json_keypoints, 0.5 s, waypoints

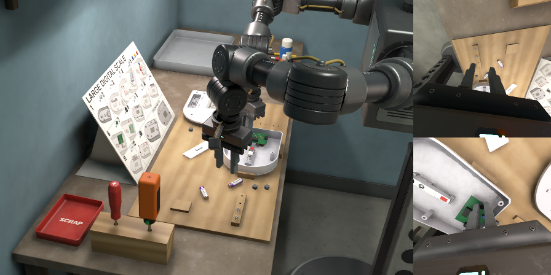R 456 -29 56, 0 0 -100, 76 -65 0, 11. L 451 380 199, -5 -13 -99, 93 -36 0, 30. Base. Camera 311 1420 936, 16 -83 -53, -98 -21 5
{"right": {"points": [455.7, -29.0, 175.6, 444.0, -18.8, 55.7, 467.4, -38.9, 55.6]}, "left": {"points": [457.4, 394.9, 318.2, 474.8, 370.7, 199.3, 428.1, 388.5, 199.3]}, "base": [0.0, 0.0, 0.000]}

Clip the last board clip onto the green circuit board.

{"right": {"points": [455.7, -28.9, 171.7, 448.3, -22.1, 51.7, 463.4, -35.2, 51.7]}, "left": {"points": [457.3, 394.6, 318.3, 474.7, 370.5, 199.4, 428.1, 388.3, 199.4]}, "base": [-0.1, 0.0, 0.000]}
